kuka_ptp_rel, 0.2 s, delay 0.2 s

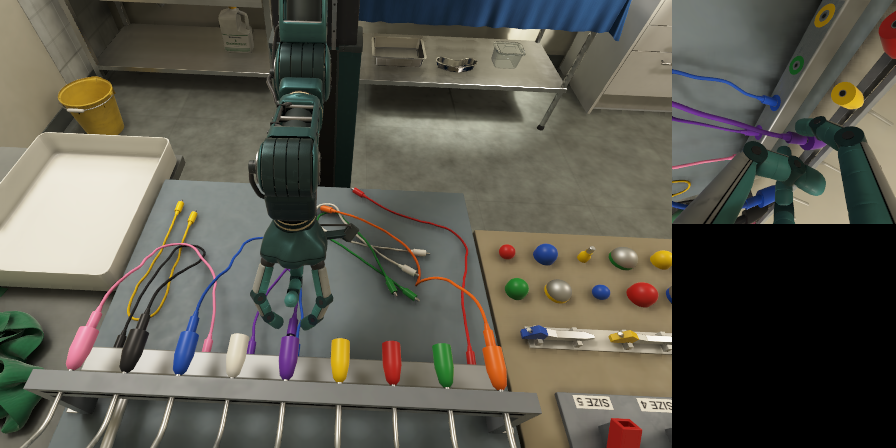R joints -2 31 76 0 -111 3, 620 10 993, 58 -1 -82, 82 -1 58, 35, tips 0 30 106, 20 12 152, -21 12 152. Torso joints 824. Base. Camera 859 67 1526, -61 0 -79, -3 100 3

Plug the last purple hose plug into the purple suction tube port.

PTP_REL {A1 -0.01, A2 -0.10, A3 0.16, A4 0.00, A5 -0.05, A6 0.01}
